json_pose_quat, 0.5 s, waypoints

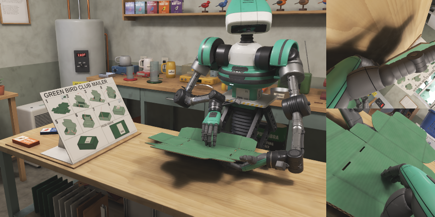R 413 59 19, 12 18 -98, 96 24 16, 96, tips 6 -24 117, 21 105 124, 3 106 126, -12 107 121, -28 104 103. L 597 213 90, 4 -89 46, -28 43 86, 74, tips 121 -16 53, 21 -104 125, 5 -106 126, -13 -106 122, -29 -103 103. Base. Camera 1504 646 522, -74 -61 -28, -64 77 0
{"right": {"position": [0.413, 0.059, 0.019], "rotation": [0.008, -0.609, -0.786, -0.107], "gripper": 0.096, "thumb": [0.006, -0.024, 0.117], "index": [0.021, 0.105, 0.124], "middle": [0.003, 0.106, 0.126], "ring": [-0.012, 0.107, 0.121], "little": [-0.028, 0.104, 0.103]}, "left": {"position": [0.597, 0.213, 0.090], "rotation": [0.844, 0.517, -0.058, 0.131], "gripper": 0.074, "thumb": [0.121, -0.016, 0.053], "index": [0.021, -0.104, 0.125], "middle": [0.005, -0.106, 0.126], "ring": [-0.013, -0.106, 0.122], "little": [-0.029, -0.103, 0.103]}, "base": [0.000, 0.000, 0.000]}

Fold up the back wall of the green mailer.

{"right": {"position": [0.413, 0.058, 0.002], "rotation": [0.020, -0.614, -0.783, -0.094], "thumb": [0.014, -0.024, 0.118], "middle": [0.004, 0.104, 0.126]}, "left": {"position": [0.595, 0.214, 0.091], "rotation": [0.846, 0.516, -0.062, 0.124], "gripper": 0.076, "index": [0.020, -0.110, 0.123], "middle": [0.001, -0.104, 0.126], "ring": [-0.012, -0.104, 0.123], "little": [-0.032, -0.105, 0.102]}}
